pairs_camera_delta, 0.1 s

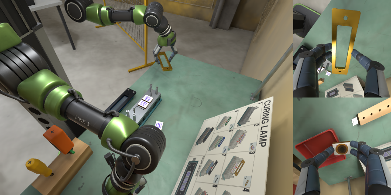R -56 279 438, 1 66 75, 78 -48 41, 39, tips 0 -28 145, 12 27 146, -12 27 147. L 93 -201 802, -3 67 74, 99 -10 13, 44, tips 0 31 145, 12 -31 147, -12 -31 147. Base. Camera 622, 1 -67 -74

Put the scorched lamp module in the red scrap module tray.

R: position x=-27 y=+52 z=-36 rotation rx=-0.6 ry=+7.0 rz=+7.9 grip=-15 thumb thumb_x=+0 thumb_y=+15 thumb_z=-4 index index_x=+0 index_y=-13 index_z=-3 middle middle_x=+0 middle_y=-12 middle_z=-3 | L: position x=+0 y=-1 z=-1 grip=-15 thumb thumb_x=+0 thumb_y=-16 thumb_z=-5 index index_x=+0 index_y=+14 index_z=-3 middle middle_x=+0 middle_y=+15 middle_z=-3 | base forward=+0 left=+0 turn_left=+0.0
